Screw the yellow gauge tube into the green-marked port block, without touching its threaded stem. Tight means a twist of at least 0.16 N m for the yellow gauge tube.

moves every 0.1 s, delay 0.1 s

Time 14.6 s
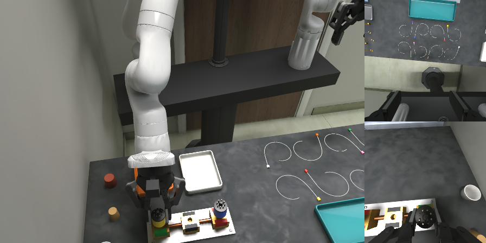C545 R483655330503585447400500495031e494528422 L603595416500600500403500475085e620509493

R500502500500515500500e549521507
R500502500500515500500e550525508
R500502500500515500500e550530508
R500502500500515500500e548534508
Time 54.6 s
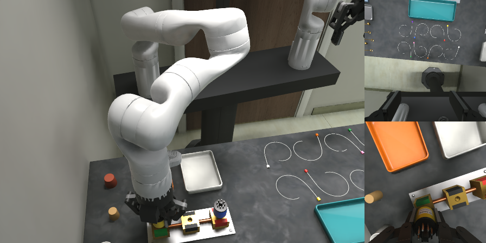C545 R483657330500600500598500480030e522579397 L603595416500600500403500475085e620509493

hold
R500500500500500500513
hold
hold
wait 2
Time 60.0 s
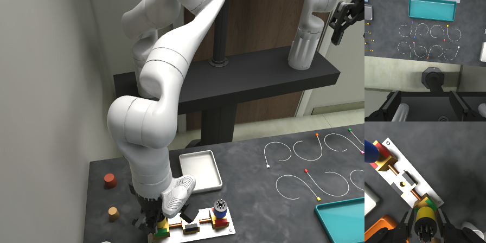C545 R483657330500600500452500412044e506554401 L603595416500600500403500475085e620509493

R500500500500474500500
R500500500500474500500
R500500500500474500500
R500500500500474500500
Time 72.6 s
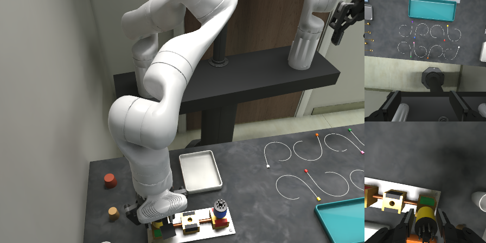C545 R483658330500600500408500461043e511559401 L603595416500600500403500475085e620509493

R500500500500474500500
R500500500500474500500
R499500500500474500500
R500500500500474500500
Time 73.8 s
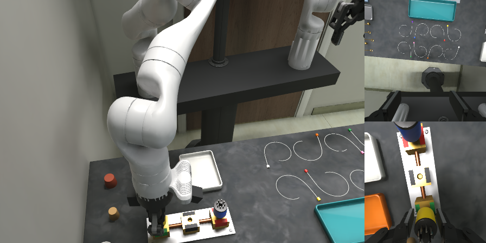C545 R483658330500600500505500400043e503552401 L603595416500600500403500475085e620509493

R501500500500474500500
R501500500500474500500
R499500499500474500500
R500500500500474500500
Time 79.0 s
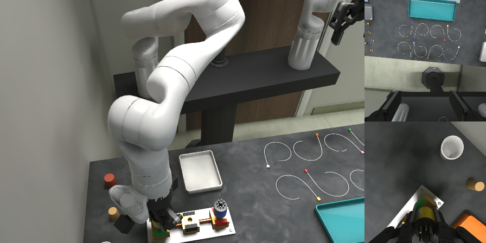C545 R483658329500600500428500570030e517566399 L603595416500600500403500475085e620509493

R501500501500526500500
R501500501500526500500
R501500501500526500500
R501500501500526500500
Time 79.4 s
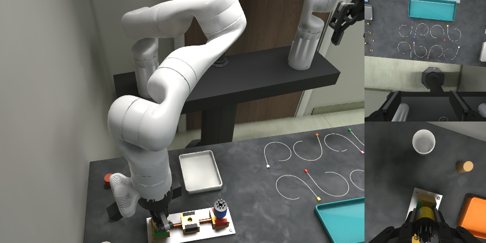C545 R482658329500600500462500592030e518568399 L603595416500600500403500475085e620509493

R501500501500526500500e505508500
R501500501500527500500
R501500500500527500500
R501500500500526500500
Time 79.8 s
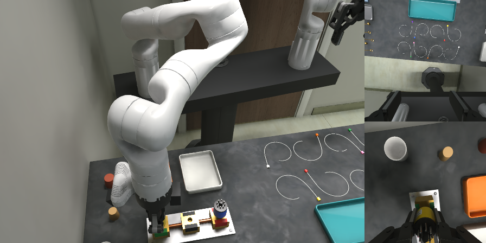C545 R482658329500600500502500600030e519571399 L603595416500600500403500475085e620509493

R501500500500526500500
R501500500500526500500
R501500500500526500500
R501500500500526500500
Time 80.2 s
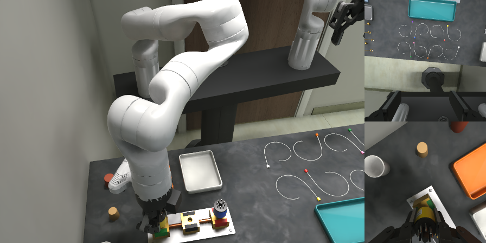C545 R483658330500600500541500591030e520573398 L603595416500600500403500475085e620509493

R501500500500525500500
R501500500500522500500e504507500
R501500500500518500500
R501500500500517500500
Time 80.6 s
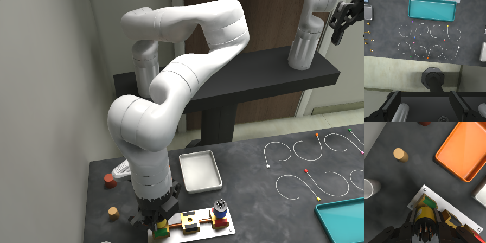C545 R483658330500600500571500570030e521575398 L603595416500600500403500475085e620509493

R500500500500517500500
R500500501500516500500
R500500501500516500500
R500500501500517500500
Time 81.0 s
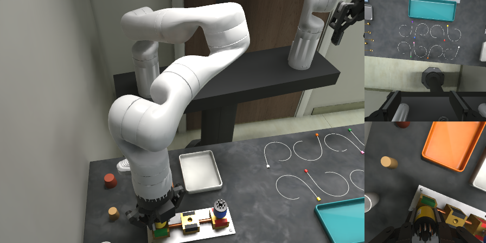C545 R483658329500600500586500551031e522577398 L603595416500600500403500475085e620509493

R501500501500517500500
R501500501500516500500
R501500501500515500500
R500500501500510500500
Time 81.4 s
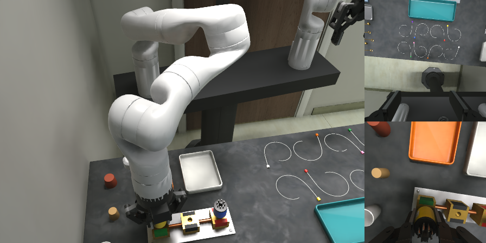C545 R483658329500600500596500529031e522578398 L603595416500600500403500475085e620509493

hold
hold
R501500500500500500530
hold
hold
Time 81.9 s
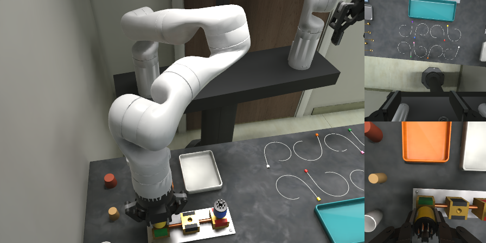C545 R483658329500600500598500520030e522578398 L603595416500600500403500475085e620509493

hold
hold
R498500500
hold
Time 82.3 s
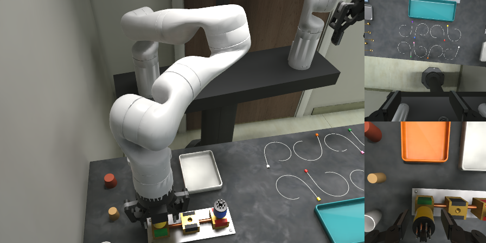C545 R483658329500600500598500520060e522578398 L603595416500600500403500475085e620509493

hold
R500499500
R500490501
R500479501
R499466503e496484504
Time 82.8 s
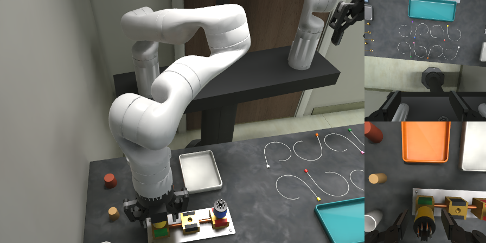C545 R483656330500600500598500520061e522577398 L603595416500600500403500475085e620509493

R498459508e496481506
R498456515
R498460520
R498472521
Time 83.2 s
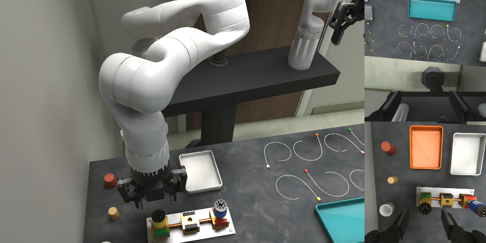C545 R482639333500600499598500520061e521568402 L603595416500600500403500475085e620509493

R498482518
R499493511
hold
R499500500501501500500
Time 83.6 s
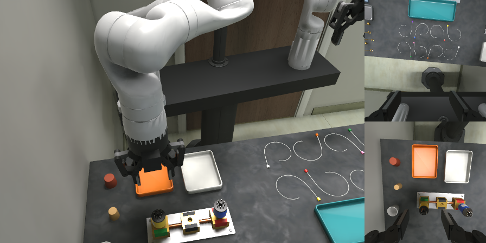C545 R481630341500600499598500521061e523561407 L603595416500600500403500475085e620509493

hold
hold
hold
hold
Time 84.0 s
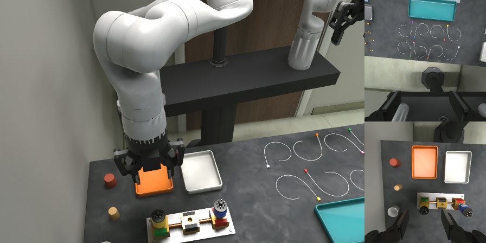C545 R481630341500600500598500520061e522561407 L603595416500600500403500475085e620509493

hold
hold
hold
hold
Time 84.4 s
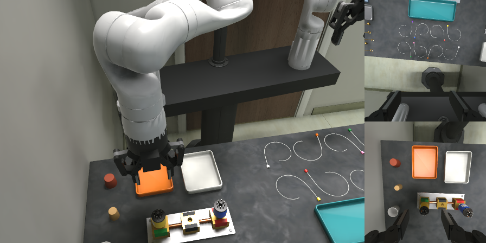C545 R481630341500600500598500520061e522561407 L603595416500600500403500475085e620509493

hold
hold
hold
hold
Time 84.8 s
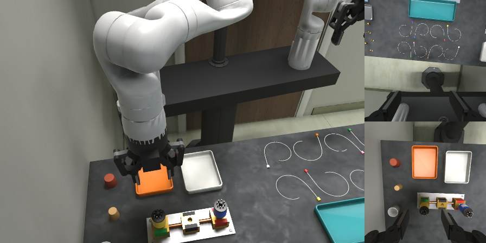C545 R481630341500600500598500520061e522561407 L603595416500600500403500475085e620509493

done
